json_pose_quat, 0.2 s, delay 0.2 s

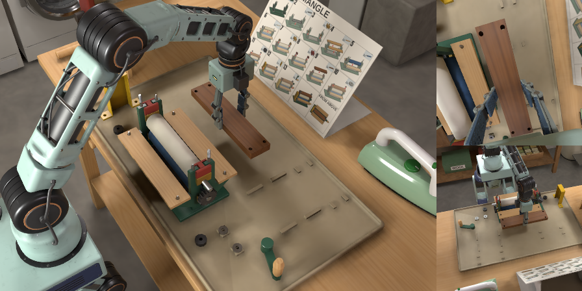R 555 78 147, -1 -1 -100, 100 0 -1, 59. Base. Camera -9 -695 1112, 37 55 -75, 83 -56 0
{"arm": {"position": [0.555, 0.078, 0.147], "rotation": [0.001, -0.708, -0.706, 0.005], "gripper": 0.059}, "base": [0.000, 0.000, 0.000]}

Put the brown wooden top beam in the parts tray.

{"arm": {"position": [0.555, 0.077, 0.061], "rotation": [-0.002, -0.708, -0.706, 0.002], "gripper": 0.050}}
